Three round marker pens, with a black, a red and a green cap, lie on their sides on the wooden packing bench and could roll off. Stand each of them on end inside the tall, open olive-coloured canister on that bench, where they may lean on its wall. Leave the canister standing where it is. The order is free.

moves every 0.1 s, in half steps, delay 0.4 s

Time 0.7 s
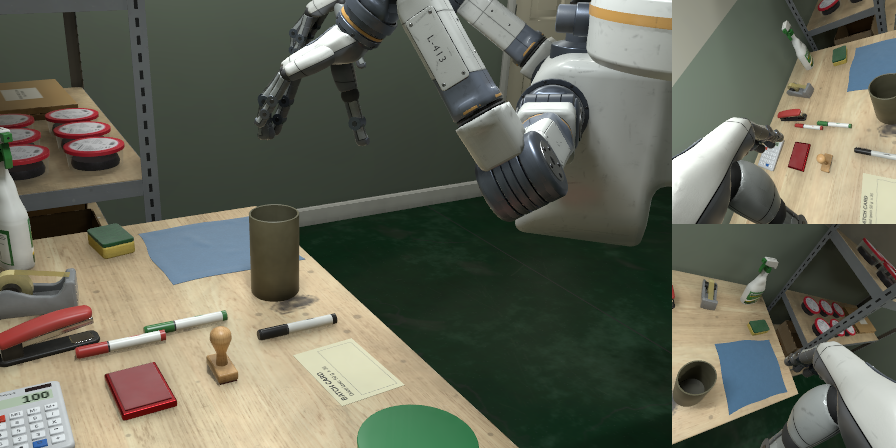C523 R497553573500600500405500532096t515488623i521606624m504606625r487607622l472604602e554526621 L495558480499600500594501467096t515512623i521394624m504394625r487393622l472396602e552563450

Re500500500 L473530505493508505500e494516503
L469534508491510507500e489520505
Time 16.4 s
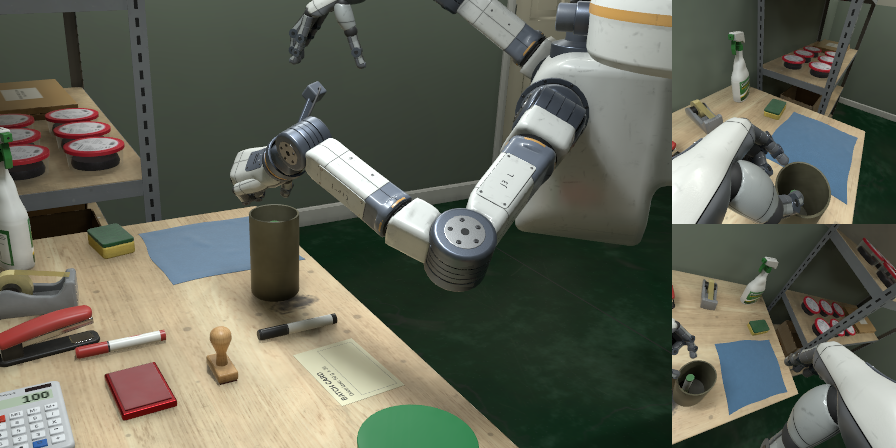C523 R497553573500600500405500532096t515488623i521606624m504606625r487607622l472604602e554525621 L474598540518576563594506466020t515478624i516429625m506457574r490459566l479461559e539590465

L499518460484530512500
L499526464482528512500
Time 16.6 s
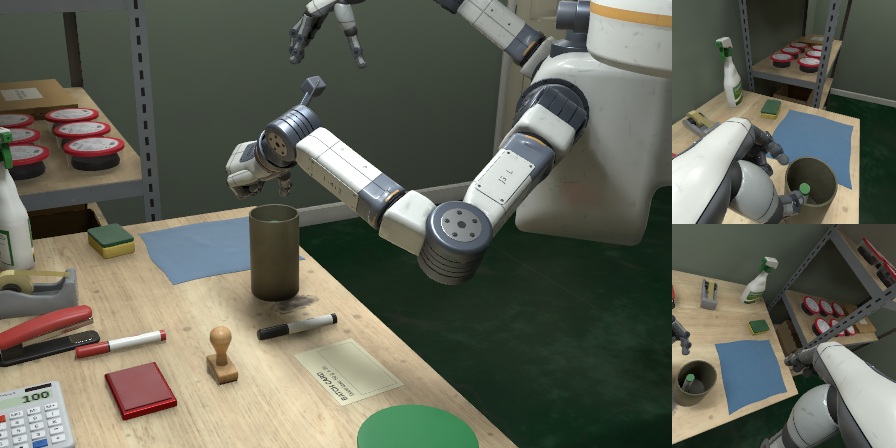C523 R497553573500600500405500532096t515488623i521606624m504606625r487607622l472604602e554525621 L474596535521580556589508455020t515478624i516429625m506457574r490459566l479461559e537588465

L498530469482528512500
L499534472482530512500
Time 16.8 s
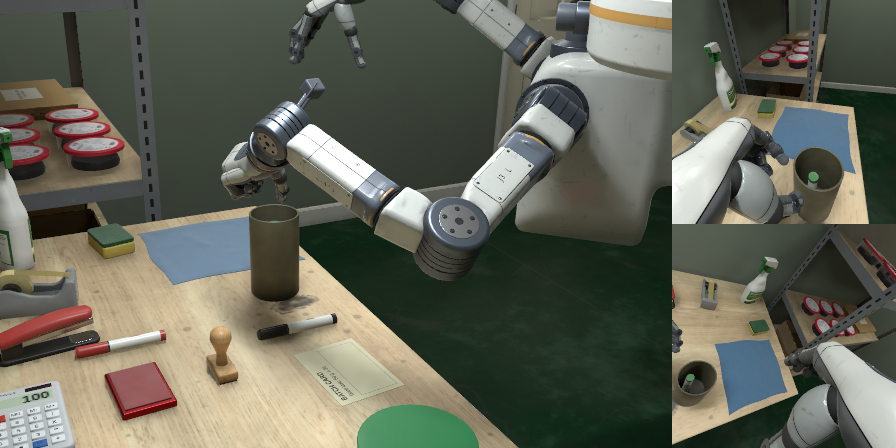C523 R497553573500600500405500532096t515488623i521606624m504606625r487607622l472604602e554525621 L474597530524584548583509445020t515478624i516429625m506457574r490459566l479461559e536587465

L499536474482530512500
L499538476482530512500
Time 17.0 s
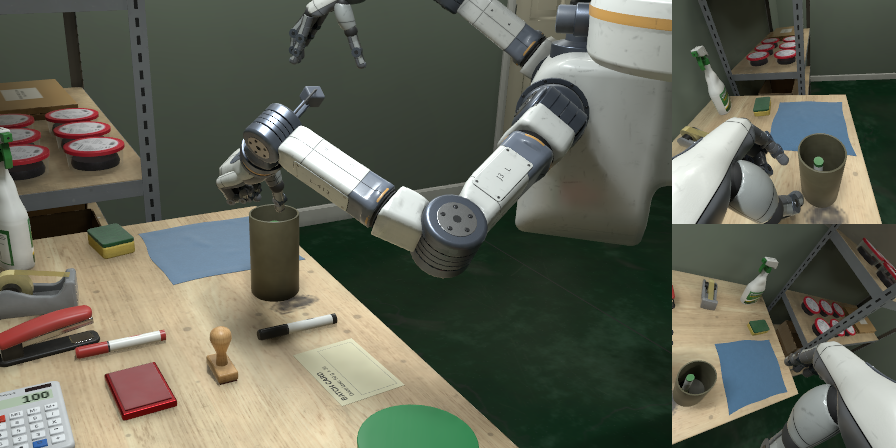C523 R497553573500600500405500532096t515488623i521606624m504606625r487607622l472604602e554525621 L474600525524588540576508436020t515478624i516429625m506457574r490459566l479461559e535587466

L500540480484530512500
L500550482484528512500
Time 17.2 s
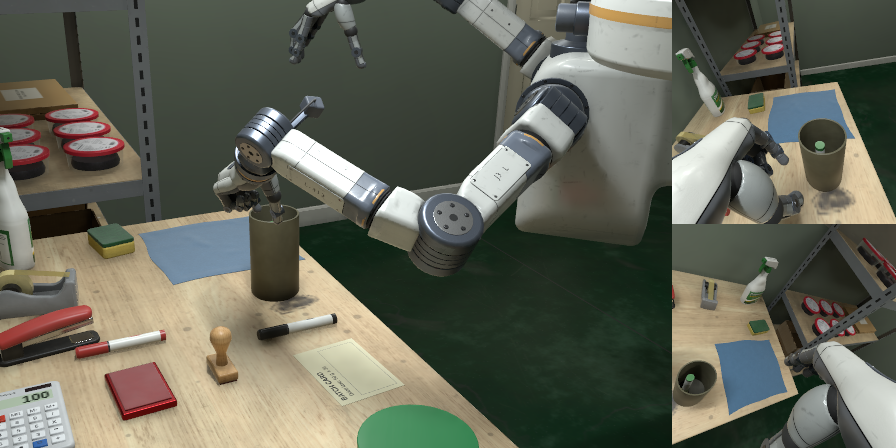C523 R497553573500600500405500532096t515488623i521606624m504606625r487607622l472604602e554525621 L474604522525592532568507427020t515478624i516429625m506457574r490459566l479461559e534587467

L500560482487524510500
L500574480491516507500
